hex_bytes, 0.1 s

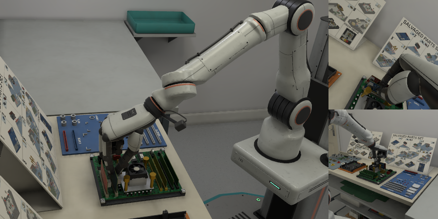R -61 716 908, -11 99 -4, -96 -12 -24, 0, tips 21 57 176, 24 74 178, 9 62 91, -14 59 81, -31 59 74. Base. Camera 791, 5 49 87, 99 -11 0

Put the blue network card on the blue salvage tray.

8028127AD800800800FFF80080080080080080080081A7F98068157ED800800800800800800
